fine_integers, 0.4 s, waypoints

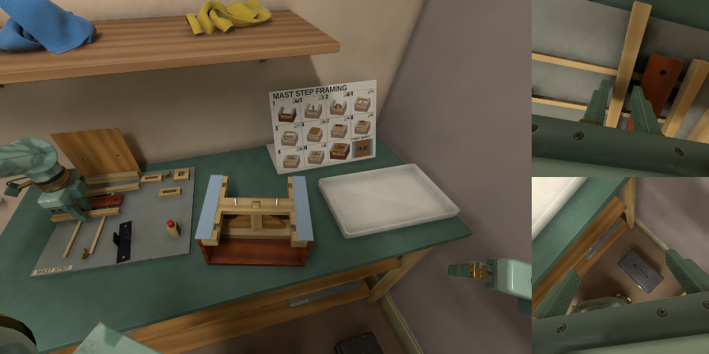R 441 -311 142, 42 1 -91, 0 -100 -1, 110. L 339 649 38, 0 0 -100, 88 47 0, 28. Base. Head 20 46. Camera 149 28 587, 65 24 -72, 34 -94 0
44143,-31069,14227,-30614,1,-6795,11000,33950,64948,3845,16115,26950,48,2839,0,0,0,3477,8032

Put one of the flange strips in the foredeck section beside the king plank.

44137,-31095,14221,-30613,2,-6799,11000,33919,64978,3758,16043,27008,50,39,0,2,1,3472,8031
